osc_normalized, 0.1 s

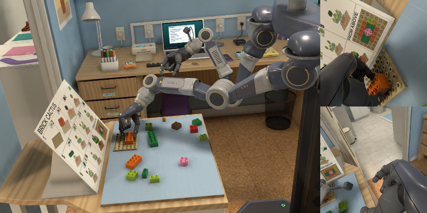R 488 -245 1039, 42 62 -67, 76 -64 -11, 36, tips 15 12 125, 15 82 125, 6 44 74, -10 40 66, -22 39 60. L 672 -15 867, 2 51 -86, -100 -2 -3, 14, tips 12 -26 124, 15 -65 125, 6 -45 63, -10 -43 56, -22 -42 51. Base. Camera 518 1197 1606, 1 -89 -45, -100 3 -8

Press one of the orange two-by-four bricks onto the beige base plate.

[-0.001, 0.003, -0.002, 0.000, 0.000, 0.000, 0.25, 0.000, 0.000, 0.000, 0.000, 0.000, 0.000, 0.000, 0.000, 0.000, 0.000, 0.000, 0.000, 0.000, 0.000, 0.000, 0.003, -0.003, 0.004, 0.000, 0.000, 0.000, 1.00, -0.021, 0.091, 0.046, -0.020, -0.087, 0.052, 0.000, 0.000, 0.000, 0.000, 0.000, 0.000, 0.000, 0.000, 0.000, 0.000, 0.000, 0.000]
